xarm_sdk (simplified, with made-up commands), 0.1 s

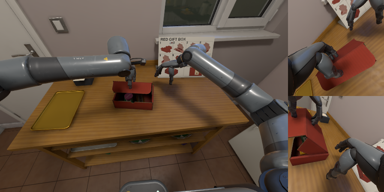R 646 -163 995, -7 17 -98, 74 67 6, 90, tips 16 -6 124, 28 100 125, 6 100 125, -17 100 121. L 581 30 1026, -17 2 -99, -98 14 17, 50, tips 17 -13 124, 27 -80 125, 6 -80 124, -16 -80 121. Base. Head -4 47. Camera 130 -6 1403, 68 -5 -73, -7 -100 0
right.set_servo_cartesian([646.0, -162.9, 995.4, 176.4, -10.2, 132.6])
right.set_gripper_position(794)
right.move_thumb(16.2, -6.3, 123.5)
right.move_index(28.4, 99.9, 124.9)
right.move_middle(5.6, 99.9, 124.8)
right.move_ring(-17.3, 99.6, 121.1)
left.set_servo_cartesian([581.3, 30.4, 1026.5, 170.2, 0.0, -98.1])
left.set_gripper_position(440)
left.move_thumb(17.0, -13.4, 123.7)
left.move_index(26.5, -79.6, 124.7)
left.move_middle(5.6, -79.6, 123.9)
left.move_ring(-15.6, -80.0, 120.8)
base.move(0.0, 0.0, 0.0)
head.move(-4.1, 47.0)

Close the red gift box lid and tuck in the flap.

right.set_servo_cartesian([664.9, -141.9, 992.6, 176.9, -7.5, 141.0])
right.move_thumb(16.3, -6.2, 123.6)
right.move_index(28.3, 99.0, 124.9)
right.move_middle(5.6, 100.1, 124.8)
right.move_ring(-16.9, 99.9, 121.1)
left.set_servo_cartesian([581.5, 30.4, 1026.4, 170.2, 0.0, -98.1])
left.set_gripper_position(439)
left.move_thumb(16.7, -13.7, 123.7)
left.move_index(26.5, -79.8, 124.7)
left.move_middle(5.6, -79.2, 123.8)
left.move_ring(-16.0, -79.6, 120.8)
base.move(0.1, 0.0, 0.0)
